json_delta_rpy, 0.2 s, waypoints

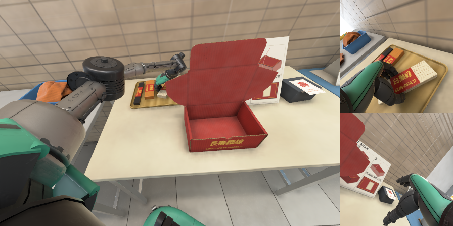R 585 -262 212, 60 18 -78, 75 21 63, 96, tips 15 -12 123, 21 106 124, 4 106 125, -13 107 122, -28 104 102. L 676 389 29, 20 3 -98, 11 -99 0, 55, tips 15 -12 124, 21 -81 125, 4 -81 125, -12 -82 122, -28 -80 109. Base. Head 28 38. Camera 147 41 461, 59 38 -72, 47 -88 -8

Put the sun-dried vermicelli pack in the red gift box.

{"right": {"position": {"x": 0.2, "y": -0.8, "z": -0.3}, "thumb": {"thumb_x": -0.1, "thumb_y": 0.1, "thumb_z": 0.0}, "index": {"index_x": 0.0, "index_y": -0.1, "index_z": 0.0}, "middle": {"middle_x": 0.0, "middle_y": -0.1, "middle_z": 0.0}, "ring": {"ring_x": 0.0, "ring_y": -0.2, "ring_z": 0.1}, "little": {"little_x": 0.0, "little_y": -0.1, "little_z": 0.1}}, "left": {"position": {"x": 0.0, "y": -0.3, "z": 0.1}, "grip": 0.40, "thumb": {"thumb_x": 0.0, "thumb_y": 1.0, "thumb_z": 0.0}, "index": {"index_x": 0.0, "index_y": 1.0, "index_z": 0.0}, "middle": {"middle_x": 0.0, "middle_y": 5.0, "middle_z": 0.0}, "ring": {"ring_x": 0.0, "ring_y": 5.0, "ring_z": 0.0}, "little": {"little_x": 0.0, "little_y": 6.0, "little_z": 0.0}}, "base": {"forward": -0.2, "left": 0.5, "turn_left": 0.0}}
